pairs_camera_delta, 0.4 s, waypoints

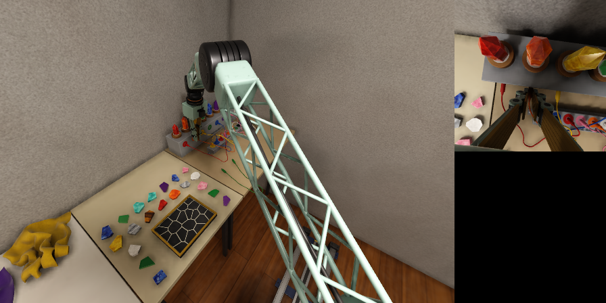R -192 -93 1154, -8 73 68, 59 -51 62, 11. Base. Head -2 40. Camera 775, 0 -77 -64

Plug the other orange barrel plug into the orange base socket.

position x=-11 y=-6 z=+7 rotation rx=+0.6 ry=-0.2 rz=+0.4 grip=-11
